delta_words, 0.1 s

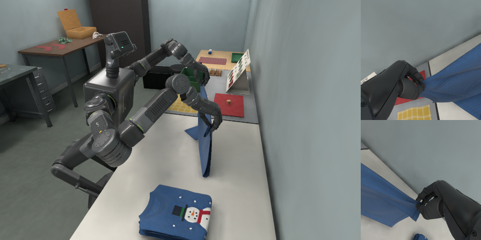R 122 472 715, 14 99 0, 99 -14 -2, 0, tips 17 45 122, 23 59 125, 4 57 125, -12 52 122, -27 53 109. L 125 472 1141, 14 99 -1, -99 14 1, 0, tips 16 -44 122, 19 -59 125, 4 -57 125, -12 -53 122, -28 -54 109. Base. Camera 747, 0 53 85, 100 -1 0

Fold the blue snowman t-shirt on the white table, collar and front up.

R right 0t502525487i497481492m501492496r500500500l500500500 L right 1t503476487i501519492m501508497r500500500l500500500
